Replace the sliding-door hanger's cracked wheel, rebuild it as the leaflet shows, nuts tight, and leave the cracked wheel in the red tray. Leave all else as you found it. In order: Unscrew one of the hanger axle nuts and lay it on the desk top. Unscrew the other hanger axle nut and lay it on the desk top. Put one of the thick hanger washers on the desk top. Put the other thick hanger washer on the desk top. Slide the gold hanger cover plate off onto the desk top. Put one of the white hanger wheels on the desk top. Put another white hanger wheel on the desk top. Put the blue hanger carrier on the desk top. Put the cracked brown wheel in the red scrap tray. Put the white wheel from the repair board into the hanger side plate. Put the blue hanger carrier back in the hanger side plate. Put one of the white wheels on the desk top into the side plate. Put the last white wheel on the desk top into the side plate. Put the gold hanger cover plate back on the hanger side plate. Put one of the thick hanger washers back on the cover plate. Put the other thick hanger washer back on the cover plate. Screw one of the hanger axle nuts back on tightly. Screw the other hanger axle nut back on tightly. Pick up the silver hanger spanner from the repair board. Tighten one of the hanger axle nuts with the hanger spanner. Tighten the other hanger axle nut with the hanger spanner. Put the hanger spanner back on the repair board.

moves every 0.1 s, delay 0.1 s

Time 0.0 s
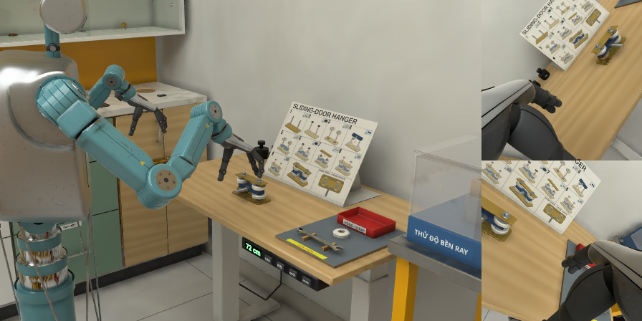C518 R500649664500600500593500538096t515488623i521606624m504606625e451633595 L418641757500600500407500462096t515512623i521394624m504394625e341638761

hold
R500496500 L500497500e498495502
R500489500e494495506 L500489500e496485505
R499480500e490489509 L499480500e495475506
R499476500e489484509 L499475500e495470507
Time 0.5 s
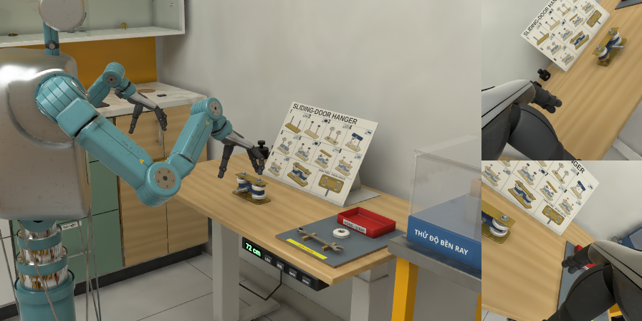C518 R500645664500600500593500538096t515488623i521606624m504606625e450632596 L418637757500600500407500462096t515512623i521394624m504394625e341636762

R500474500500500499500e491481509 L500474499e496468507
R500476500e491481509 L501476500e496470506
R500482500e490482507 L500482501e493472503
R500490500500500501500e490487507 L500489500e491477502
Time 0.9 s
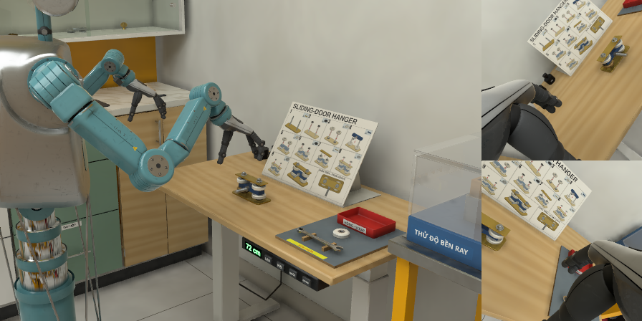C518 R500635664501600500593499538096t515488623i521606624m504606625e446624600 L418627757500600500407500462096t515512623i521394624m504394625e340622765

R500498500e493496505 L500497500e494487502
Re497501503
hold
hold
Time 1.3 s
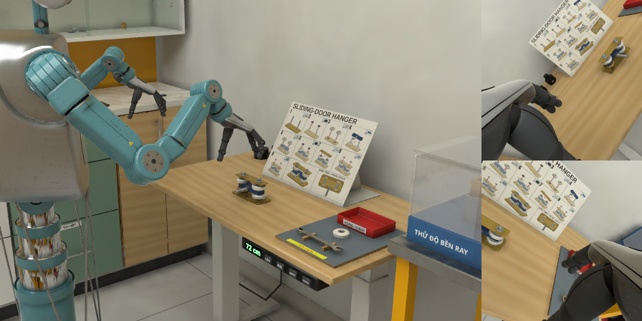C518 R500634664500600500593500538096t515488623i521606624m504606625e442621602 L418625757500600500407500462096t515512623i521394624m504394625e337616765

hold
Rm500499500
Ri498500500m500488501
Ri496500500m500457488
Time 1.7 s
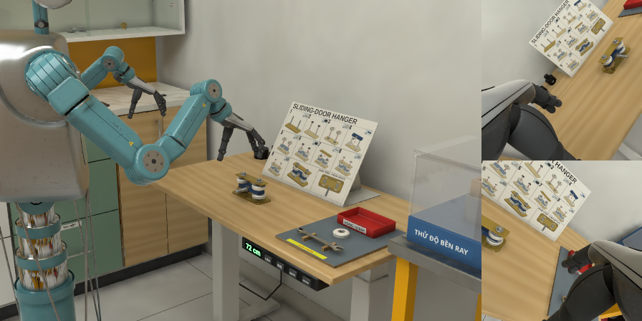C518 R500633664500600500593500538096t515488623i521606624m504606625e442621602 L418625757500600500407500462096t515512623i521394624m504394625e337616766

Ri495500500m501442464
Rm502455454
Ri498500500m502479465
hold
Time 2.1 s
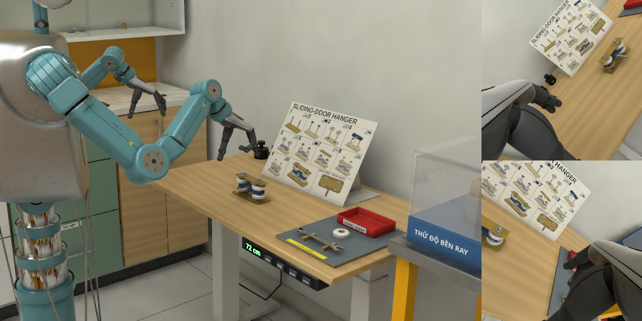C518 R500633664500600500593500538072t515488623i516604624m505546587e442621602 L418625757500600500407500462096t515512623i521394624m504394625e337616766

Rm500498493
Rm500500495
B502500501
B510501506
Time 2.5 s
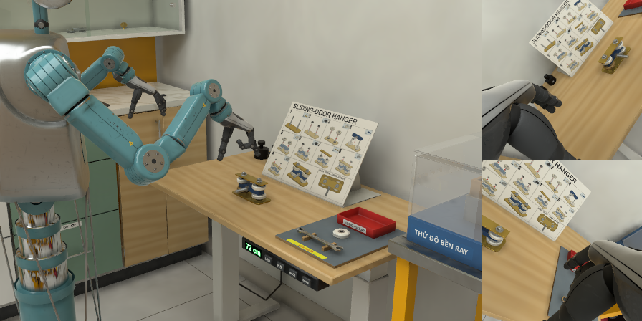C518 R500633664500600500593500538072t515488623i516605624m506543575e443621602 L418625757500600500407500462096t515512623i521394624m504394625e337616766

R501500500 B522503513
B535504520
B545505526
B553507531
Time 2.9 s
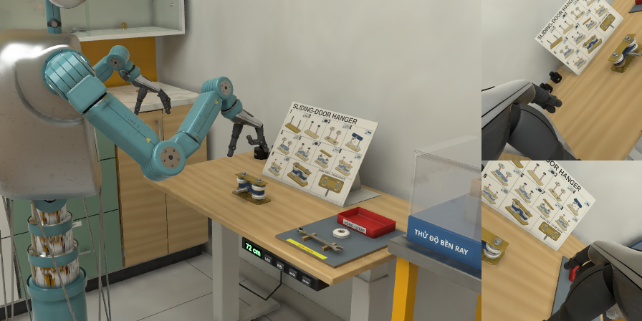C518 R509633676500600500591500542072t515488623i516605624m506544574e452621609 L423625765500600500409500458096t515512623i521394624m504394625e340616769

B558508535
B561508536
B562508536
B560508535
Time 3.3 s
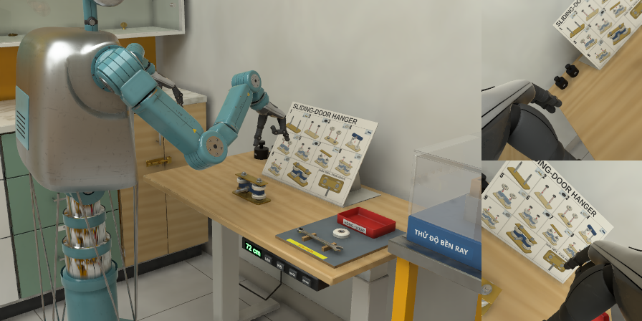C518 R528633707500600500586500552072t515488623i516605624m506544574e477621633 L433625786500600500414500448096t515512623i521394624m504394625e350616780

L500500500 B555507533
B547506529
B538505523
B527503516
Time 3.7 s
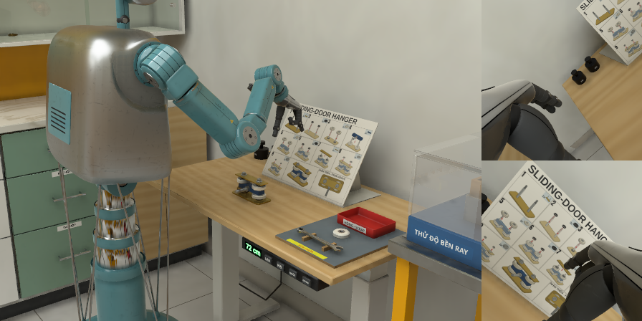C518 R542634735500600500580500560072t515488623i516605624m506544574e500621658 L440625805500600500420500440096t515512623i521394624m504394625e358616792

B516502509
hold
hold
hold
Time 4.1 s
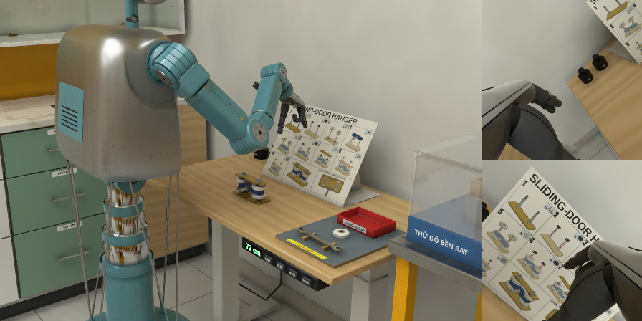C518 R544633743500600500579500562072t515488623i516605624m506544574e506621667 L441625810500600500421500439096t515512623i521394624m504394625e360616796

hold
hold
hold
hold
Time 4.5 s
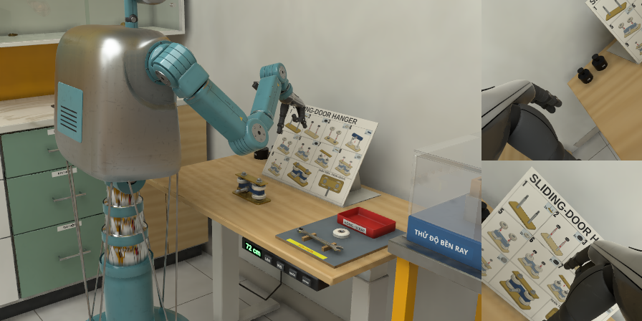C518 R544633742500600500579500562072t515488623i516605624m506544574e506621667 L441625809500600500421500439096t515512623i521394624m504394625e360616796

R486513488500508500500t500504501i499496501 L509515491500505500500
R471526476500516500500t500510501i499491501 L518530482500510500500
R464532471500519500500t500511501i500489501 L522536477500512500500
R465532471500520500500t500512500i500487497 L522535477500512500500
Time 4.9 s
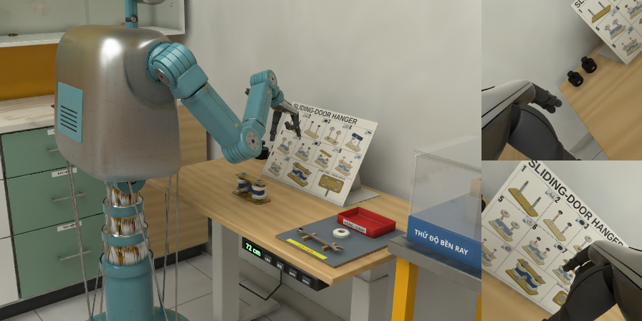C518 R537640736500600500587500549062t515494624i515598625m506544574e501626663 L446633804500600500416500446096t515512623i521394624m504394625e361619794

R465533471499520500500t500511495i500487490 L522535477500512500500
R466532472499519500500t500512488i501487484 L522535477500512499500
R470533476499517500500t500512483i501489486 L522535477500512499500
R476535480500514500500t500509487i501490492 L520533479500512500500
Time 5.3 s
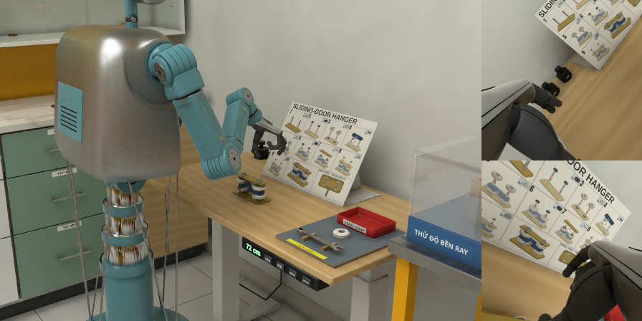C518 R522654724500600500597500523037t516510617i516580613m506544574e487636653 L455648795500600500408500462096t515512623i521394624m504394625e364624788

R485535488500508500500t501511492i501490497e482506484 L513521488
R493532495499503500500t501510497i501490499 L505507496500503499500
R498520498t502511499i501495500
R499508500t501506500 L499500500
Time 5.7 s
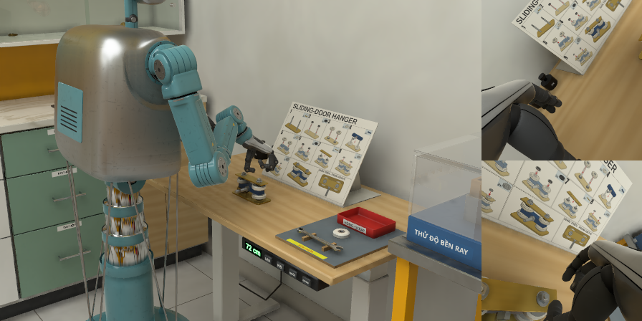C518 R517668719500600500599500513018t517523606i517568608m506544574e478639647 L460656790500600500404500471096t515512623i521394624m504394625e367627786

Rt500501499i501496498m500500499
Rt499494500i500498500m500500501
Rt500499500i500498500m500500501
Rt501503500
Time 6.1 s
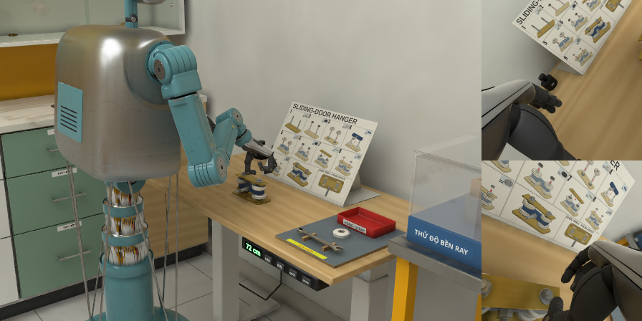C518 R517669719500600500599500513016t517524606i518565607m506543574e477639646 L460656790500600500404500471096t515512623i521394624m504394625e367627785

Rt501504500
R500501500t500505500i500498500
R499508501500501500500t500504499i501495499m500500498
R498514501t501510496i502490495m500500497
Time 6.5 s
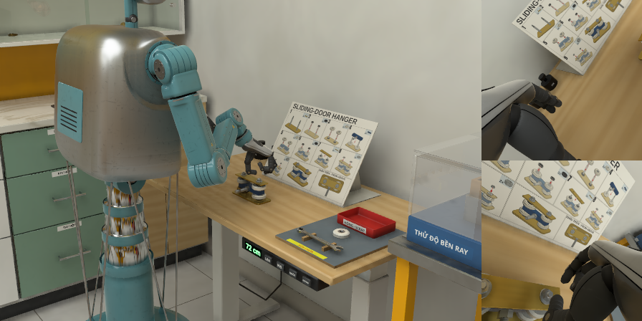C518 R517669719500600500599500513011t518529606i518564607m506543575e478639646 L460656790500600500404500471096t515512623i521394624m504394625e367627785

R498514501t500500499i500499500m500500499
R499510501501500501500t500504499i500496499m500500499
R500505500t500496502i499505503m500500502
Rt500498502
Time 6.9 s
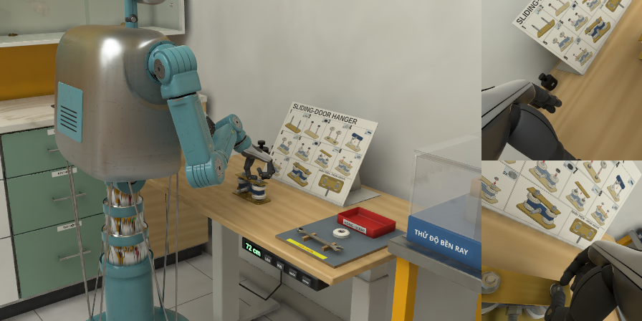C518 R516674720499600500599501512003t518533605i518559606m506543573e476639646 L460656790500600500404500471096t515512623i521394624m504394625e367627785

Rt500497502
Rt500499501
R500500500t500503500i500497500
Rt500505500i500495500
hold
